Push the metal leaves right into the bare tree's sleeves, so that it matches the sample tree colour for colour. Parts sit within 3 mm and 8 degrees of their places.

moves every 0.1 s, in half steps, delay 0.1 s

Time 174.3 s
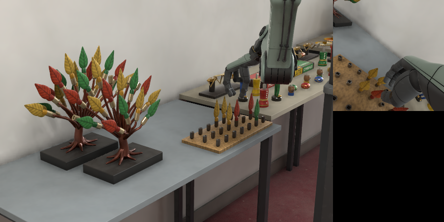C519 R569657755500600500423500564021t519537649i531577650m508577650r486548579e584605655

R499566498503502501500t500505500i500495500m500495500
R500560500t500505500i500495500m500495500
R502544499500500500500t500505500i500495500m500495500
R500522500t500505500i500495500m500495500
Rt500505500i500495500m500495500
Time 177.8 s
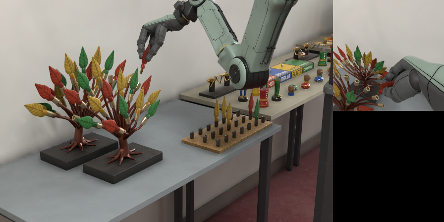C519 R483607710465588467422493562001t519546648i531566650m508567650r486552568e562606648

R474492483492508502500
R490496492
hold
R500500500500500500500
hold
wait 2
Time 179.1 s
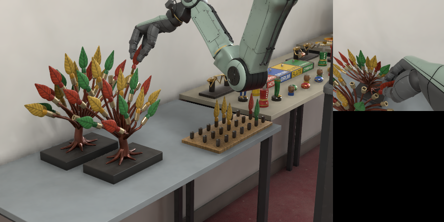C519 R478608705463586465425495565001t519546648i531566650m508567650r486552568e561607645

R497510495
R497510495t502510497i498494497m499495497
R497508495
R497508495
R495510496
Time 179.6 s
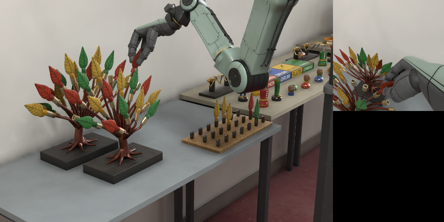C519 R477610704464586465424494565001t519546649i530566649m508566649r486552568e561607643

R495510496
R497510495
R497510495
R496508498
R496508498
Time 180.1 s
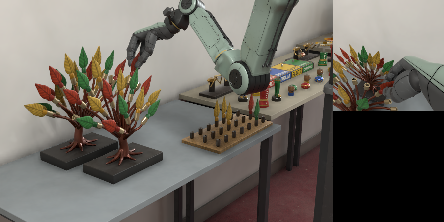C519 R476613703464586465424495565001t519546649i530567649m508566649r486552568e562608642

R498506497
R499504498
hold
hold
R499504498t501507498i499496499m500497499
Rt500502500i500499500m500499500
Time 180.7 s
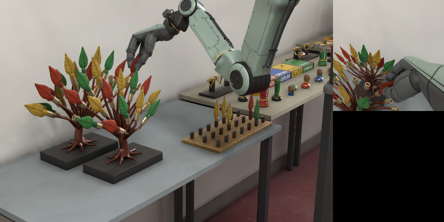C519 R476614702463586465424494565001t519546649i530566649m508566649r486552568e562608641

R501504497t500499500i500501500m500501500
hold
Rt500499500i500501500m500501500
Ri500501500m500501500
R500500500t500497500i500503500m500503500
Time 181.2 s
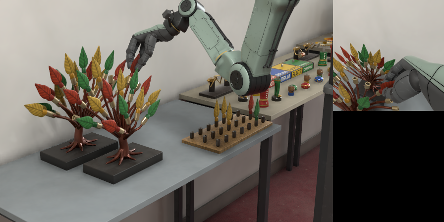C519 R476614702464586465424494565005t519544649i530568650m508568649r486552568e562608641

R502492503t500498500i500502500m500502500
R509476511t500495500i500505500m500505500r500499503
R518466522t501492500i500508500m500508500r500499506
R529474536502502499500t501491499i500508500m500508500r500499506
R540492551502504496500t500494500r500499506
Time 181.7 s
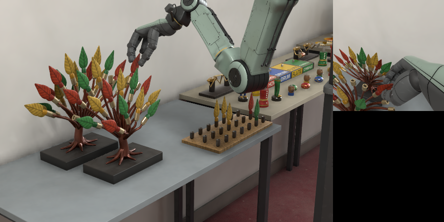C519 R478609705463586465424494565020t519537649i530576650m508576649r486550572e561607643

R552516560506504494500r500498505
R562536561508504490500r500499504
R566548556508502490500r500499503
R569550552508500490500m500501501
R568550548509500488500
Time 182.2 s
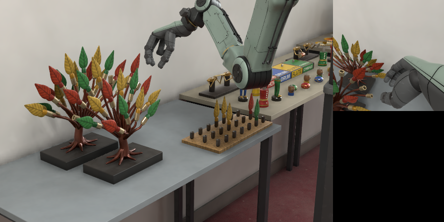C519 R495617722469591471426495567027t519533649i530579650m508579649r487548579e565606649

R570550547511500487500
R571552544512500488500
R572552543512500488500
R572552543511500487500
R571550541511500487500
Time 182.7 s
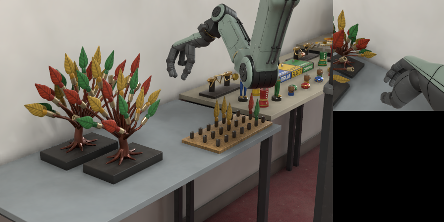C519 R515632735479596480425497566028t519533649i530579650m508580650r487548580e570606650

R573550540513500487500
R575550539513500487500
R575548539512498486500
R574546537514498485500
R570544535514500485500
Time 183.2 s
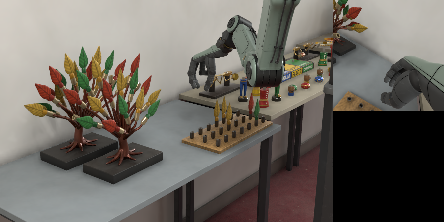C519 R536646747491599491424499565028t519533649i530579650m508580650r487548580e575606652

R562540530511500487500
R546528522508498490500
R529516513508500493500
R512508504
hold
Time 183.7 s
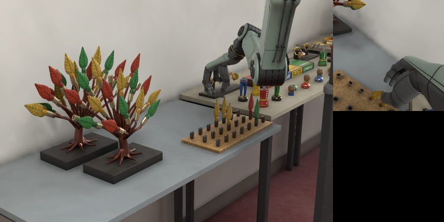C519 R550655754500600500424500565028t519533649i530579650m508580650r487548580e578606653

hold
R498520501t500502500m500498500
R499542503500498500500t500506500i500497501m500495500
R500558500i500496501m500494500
R500562500t500505500i500495500m500494500
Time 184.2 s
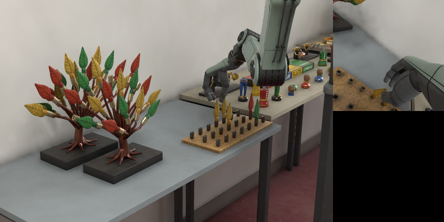C519 R550661754500600500423500564022t519536649i530578650m508576650r487548580e578606653

R499556498t500505500i500493500m500494500
R499540498t500505500i500493500m500494500
R500520500t500505500i500493500m500494500
Rt500505499i500493499m500494499
Rt500505499i500493499m500494499
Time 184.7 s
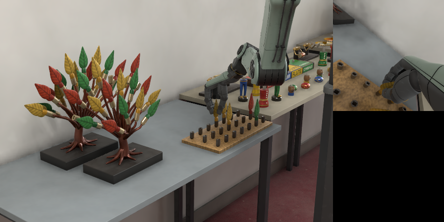C519 R550672754500600500423500564005t519544649i531568651m508567651r487548580e578605653

Rt500503499i500498499m500499499
R499496498t501507498i499498499m500498499r500500498
R499476498t501511496i499497498m500496497r500500496
R496454498i499495498
R481436495498502501500t501510497i499494498m500495498r500500496
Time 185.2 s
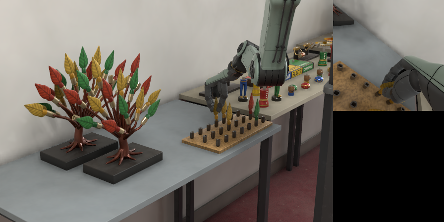C519 R550668754500600500423500564001t520545648i531566650m508565650r487548577e578606653

R463426489495502503500r500500497
R446422483493500504500r500500497
R431424478492500507500r500501497
R425428475493498509500
R424430473494498510500r500501497
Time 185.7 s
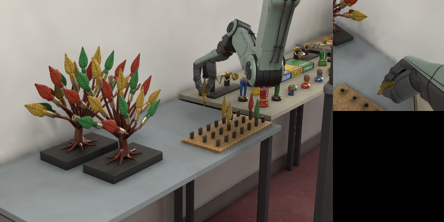C519 R536648749496600496424500565001t520545648i531566650m509565650r487549572e575606652

R423432472494498510500
R423432469496498509500r500501497
R422432467496498509500
R422434467497498511500
R424436466499496510500r500502499
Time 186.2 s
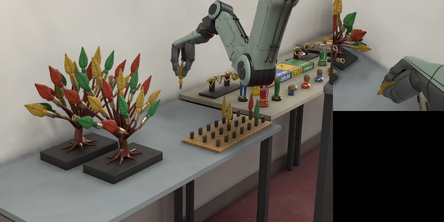C519 R514629741488599492423495564001t520545648i531566650m509565650r487550568e569605652

R425436464499498510500
R425436461500498512500
R426436458500498512500
R427438455500500512500
R426438454500500512500
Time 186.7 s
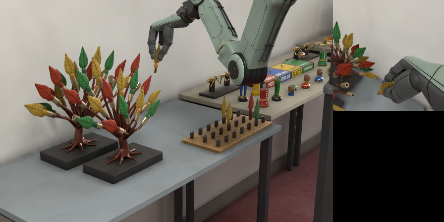C519 R492611729478597492423488562001t520545648i531566650m509565650r487552567e562604652

R427442448498498513500
R430446442497498511500
R437456430495500508500
R443470420493500504500
R457490412491500496500
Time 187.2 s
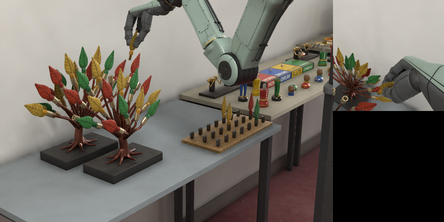C519 R473596712470595490424483562001t520545648i531566650m509565650r487552567e554603650

R471508412488500491500
R483518433490502487500
R493518457493504488500
R499510479
hold
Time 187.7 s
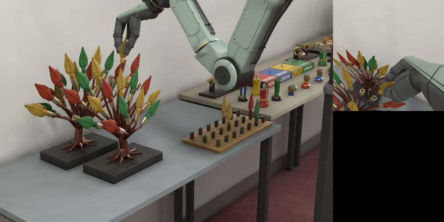C519 R467599694478596483424494565001t520545648i531566650m509565650r487552567e550605643

R500500500
hold
hold
R499502498
R501506497501498497500
R501510497501496497500
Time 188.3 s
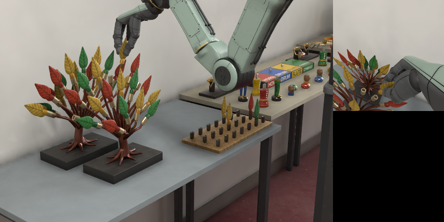C519 R467599693478596483424494565001t520545648i531566650m509565650r487552567e550605642

R500510496502496499500
R500510496502496499500
R500510496
R499510498
R497510499t502510497m499494497
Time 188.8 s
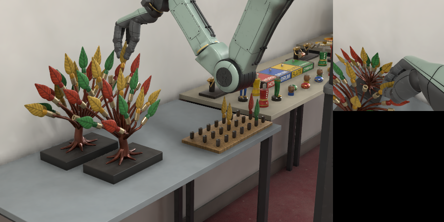C519 R467602693480597483422495562001t520545648i531566650m509565650r487552567e551606641

R496510498
R498510497
R499510498
R499510498
R499510498
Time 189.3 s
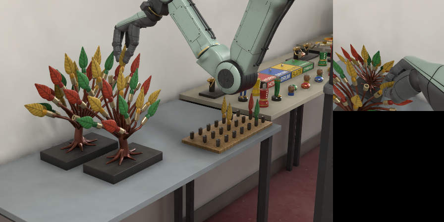C519 R467605692480597483422495562001t520545648i531566650m508565650r487552567e552606640

R499510498
R499510498
R498510497
R499508498
hold
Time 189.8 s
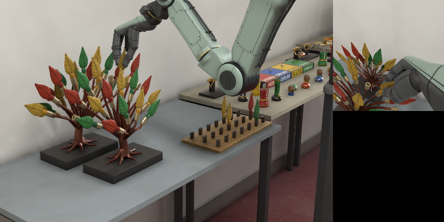C519 R466608691480597483422495562001t520545648i531566650m508565650r487552567e553607638

hold
R499502498t502509497i499495498m500496498
R501502497t501504499i500498499m500498499
Rt500499500i500501500m499500500
Rm500501500
Rt500499500i500501500
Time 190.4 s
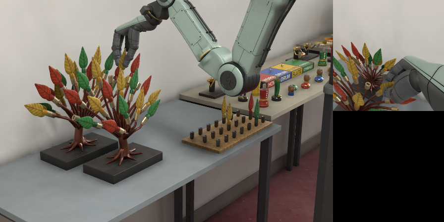C519 R466608691480597483422495563002t520544649i531566650m508565650r487552567e553607638

R500502500i500501500m500501500
Rt500498500i500502500m500502500
Rt500496500i500504500m500504500
R501490502t500498500i500503500r500499501
R506470506t500495500i500505500m500506500r500498506
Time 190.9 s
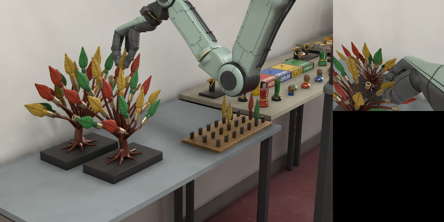C519 R466608691480597483422495562008t520541649i531569650m508568650r487552567e553607638

R513454518501500502500t500493500i500507500m500508500r500496508
R525450534499498503500t500492500i500508500m500508500r500497508
R541458550499498505500t500496500r500499506
R559472567499498505500r500500504
R570490575m500501500
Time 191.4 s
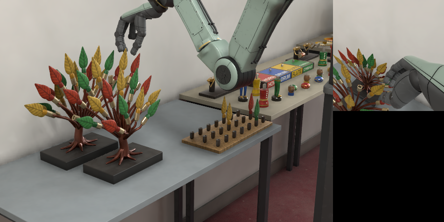C519 R472598698478596483422493562027t519533649i531579650m508579650r487548577e552605645

R577508570499498498500
R580522564500496496500r500500501
R581532557500498493500
R582540551500498493500
R582544547498498492500
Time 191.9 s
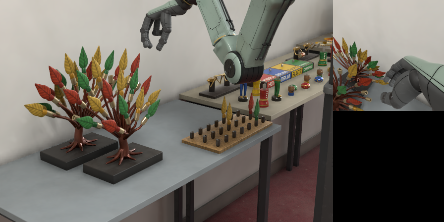C519 R493600717479596482420494560028t519533649i531580650m508580650r487548580e560603654

R582546544498498492500
R584548543500498493500
R585548540500500493500
R583550537500500493500
R584550536501500495500
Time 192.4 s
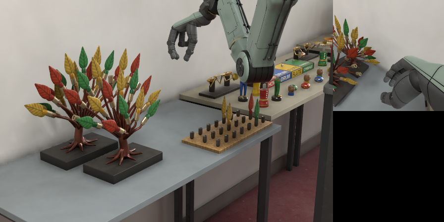C519 R517614730486597480419500559028t519533649i531580650m508580650r487548580e569604656

R586550535503500493500
R585552533503500493500
R584552531504502495500
R586550530506504494500
R587550529506504494500
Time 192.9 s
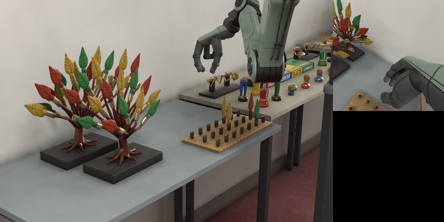C519 R541628740490598482419502559028t519533649i531580650m508580650r487548580e577604656

R587548529507502496500
R587548529509502495500
R589550528510504494500
R588550527512504493500
R586546523512504493500
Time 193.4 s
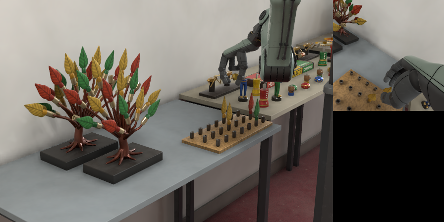C519 R566642748493599489421502562028t519533649i531580650m508580650r487548580e585604657

R583544522512504493500
R572538520512504493500
R553528515509504492500
R530516508506502494500
R513506502
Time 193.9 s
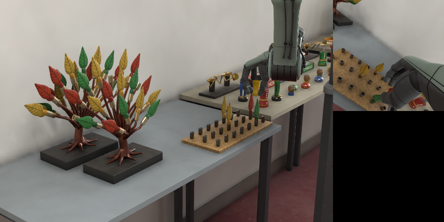C519 R587654754499600499423500564028t519533649i531580650m508580650r487548580e591603657

hold
hold
R498520501t500501500i500498500m500499500
R497542502502502499500t500505500i500495500m500495500
R497558499i500495500
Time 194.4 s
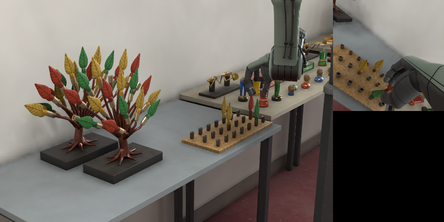C519 R589656755500600500424500564027t519533649i531579650m508579650r487548580e592603657

R500564500t500504500i500494500m500495500
R500554500t500504500i500494500m500495500
R500538500t500504500i500494500m500495500
R500520500t500504500i500494500m500495500
R500506500t500504500i500494500m500495500
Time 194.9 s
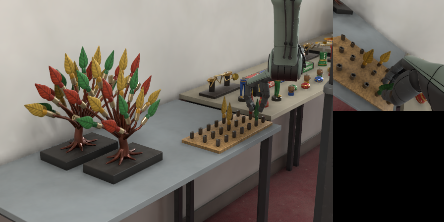C519 R589671755500600500424500565011t520540649i531570650m508571650r487548580e592603657

Rt500504500i499494500m500495500
Rt500505500m500495500
R499496498t500502499i499498499m500499499
R499478498t500506498i499497498m500498498r500501498
R496456500499498498500t501510497i499495498m500497498r500500496
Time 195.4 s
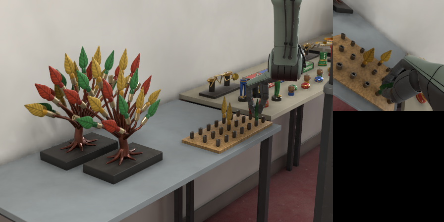C519 R589672755500600501424500565003t520543649i531564651m508565650r487548580e592603657

R481440500495496496500t501510497m500496498
R461432498491494496500t501510497i499494498m499495498r500500496
R440430494490494494500t501510497i499493498r500500497
R428432492490492494500r500500497
R418436488490492499500r500501497
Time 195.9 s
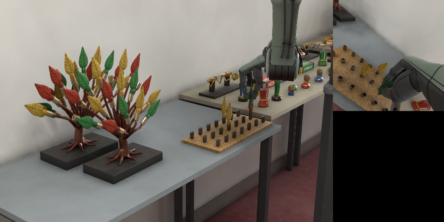C519 R581656754504600496422506562001t519544649i531564650m508565650r487548574e588603658

R417438487491494501500
R415442483493494500500r500501497
R415444483495494499500
R412446481496494500500r500501497
R411448479496494500500
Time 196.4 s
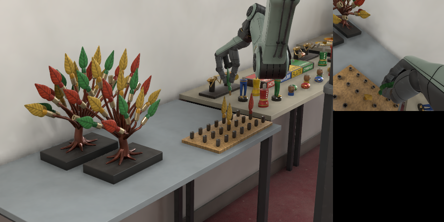C519 R558639750507599489418511556001t519544649i531563651m508565650r487550570e580602660

R414450477
R415452474500496500500r500501499
R411454472501496502500
R411454472500496504500
R414454470
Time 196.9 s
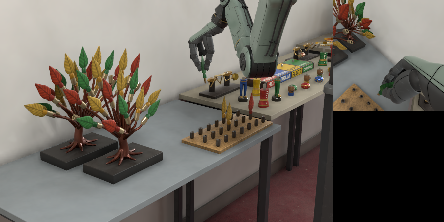C519 R533625743508599489416512553001t519544649i531563651m508565650r486551567e570601661

R415454467502498503500
R415454467505498504500
R414454465505500504500
R415454463504500507500
R415456460505500509500
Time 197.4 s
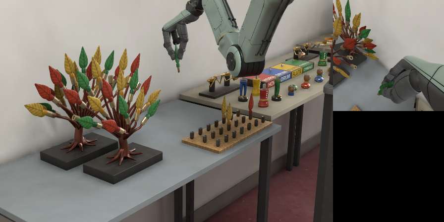C519 R509612734505600492415508552001t519544649i531563651m508565650r486551567e560600660

R417458459505500509500
R418458456505502509500
R418458453505502509500
R419460451505502509500
R422462447506502510500
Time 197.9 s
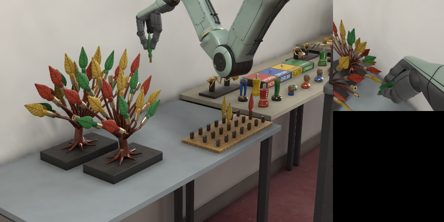C519 R485600722497600497415499553001t519544649i531563651m508565650r486551567e550599657

R425466440504502511500
R428470434503504510500
R432476429502504508500
R440486419501504506500
R450500413499506503500
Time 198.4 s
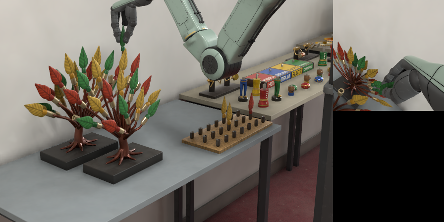C519 R464591704489599502417490555001t519544649i531563651m508565650r486551567e541599650

R467516413498508497500
R481526418498510492500
R493528437499510491500
R500524461499508491500
R501512483500504496500
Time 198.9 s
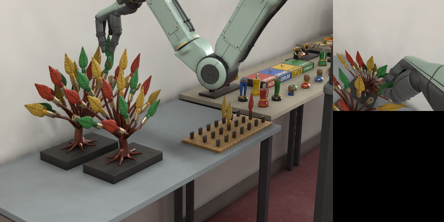C519 R456595682493600502422493562001t519544649i531563651m508565650r486551567e538602637

hold
R501500502
hold
hold
hold
R502502499500504500500
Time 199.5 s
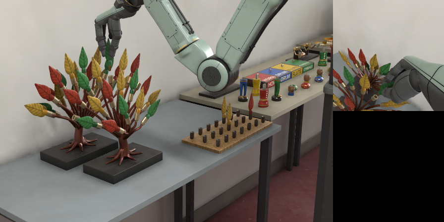C519 R456597680495600502423495563001t519544649i531563651m508565650r486551567e538603635

R502504499500508500500
R502506499500510500500
R502506499500510500500
R502506499498508501500
R502506499498508501500
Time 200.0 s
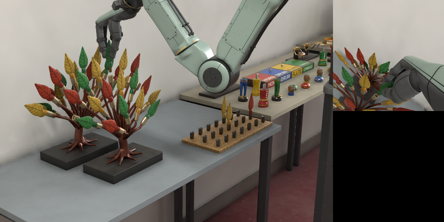C519 R456598680495600503427495569001t519544649i531563651m508565650r486551567e539603634

R500508500
R500510500
R500512500
R500512500
R502512499
